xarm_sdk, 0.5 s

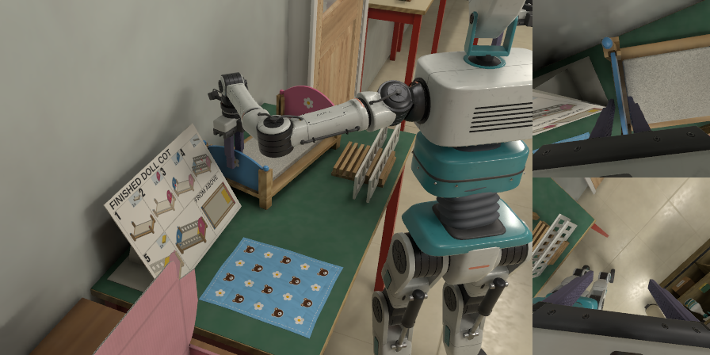R 344 -275 366, 0 0 -100, 0 -100 0, 128. L 303 612 125, 0 0 -100, 69 -73 0, 30. Base. Camera -1154 786 1103, 80 -15 -58, -18 -98 0
right.set_servo_cartesian([343.8, -275.0, 366.0, 180.0, 0.0, 0.0])
right.set_gripper_position(850)
left.set_servo_cartesian([302.7, 612.1, 125.0, 179.9, -0.2, 43.4])
left.set_gripper_position(202)
base.move(0.0, 0.0, 0.0)

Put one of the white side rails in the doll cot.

right.set_servo_cartesian([343.8, -275.2, 365.9, 180.0, 0.0, 0.0])
left.set_servo_cartesian([305.7, 588.7, 213.6, 180.1, 0.0, 39.9])
